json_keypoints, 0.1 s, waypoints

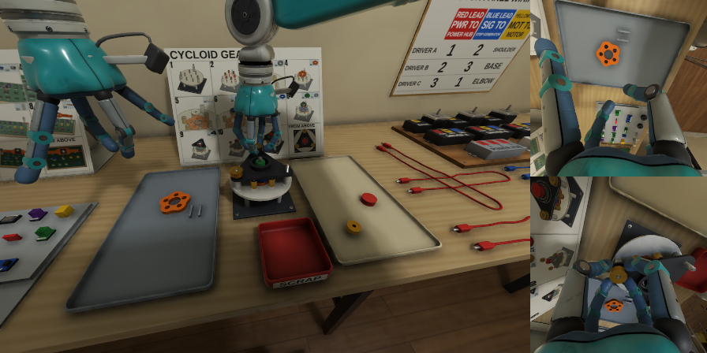R 512 -60 97, 1 1 -100, -92 40 0, 27, tips 0 -21 124, 20 0 123, 0 20 123, -21 0 123. L 427 156 160, -1 0 -100, -61 -79 0, 22, tips 0 18 123, 92 0 112, 0 -18 123, -91 0 113. Base. Head -10 38. Camera 162 -15 286, 77 -14 -62, -18 -98 0
{"right": {"points": [511.4, -60.9, 216.7, 533.8, -69.6, 96.8, 490.7, -50.7, 96.6], "thumb": [0.0, -20.6, 123.7], "index": [19.6, 0.0, 122.9], "middle": [0.0, 19.9, 123.2], "ring": [-20.7, 0.0, 123.2]}, "left": {"points": [427.2, 155.3, 280.0, 413.7, 139.3, 160.0, 439.4, 172.3, 160.0], "thumb": [0.0, 17.8, 123.5], "index": [92.0, 0.0, 112.2], "middle": [0.0, -17.5, 122.8], "ring": [-91.3, 0.0, 112.8]}, "base": [0.0, 0.0, 0.000], "head": [-0.176, 0.664]}

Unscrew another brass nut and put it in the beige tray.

{"right": {"points": [511.7, -59.7, 217.4, 526.9, -78.4, 97.5, 498.6, -40.7, 97.3], "index": [19.9, 0.0, 122.9], "middle": [0.0, 20.1, 123.1], "ring": [-20.9, 0.0, 123.2]}, "left": {"points": [426.8, 155.6, 280.0, 414.0, 139.5, 160.0, 439.0, 172.4, 160.0], "index": [95.1, 0.0, 109.2], "middle": [0.0, -16.8, 122.7], "ring": [-95.1, 0.0, 109.2]}}
